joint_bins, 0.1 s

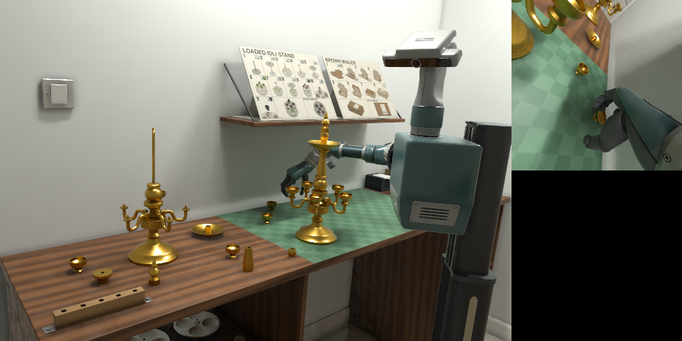R joints 132 105 -130 80 107 -59 -69, 411 -604 93, 15 -20 -97, 82 57 1, 58, tips 15 10 125, 24 83 125, 6 84 126, -10 40 66, -21 39 59. Torso joints 677. Base. Camera 281 1087 534, 17 -96 -21, -98 -18 5

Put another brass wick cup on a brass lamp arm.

118 106 113 109 162 142 111 155 128 128 128 128 128 128 128 128 128 128 128 128 128 128 128 129 128 128 128
